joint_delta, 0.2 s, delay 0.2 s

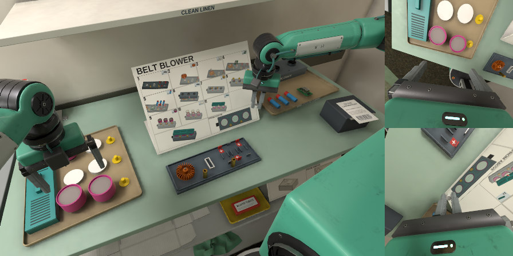R joints 99 49 -99 114 -86 86 -67, 523 -212 100, -1 0 -100, 74 67 -1, 13. L joints 111 72 -99 114 100 -97 43, 491 389 188, 0 0 -100, 0 -100 0, 110. Torso joints 558. Base. Camera 96 294 610, 62 -35 -70, -52 -85 -4

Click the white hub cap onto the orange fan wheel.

R487338519486505491475487 L501501500500501500500500 T499 B500500500
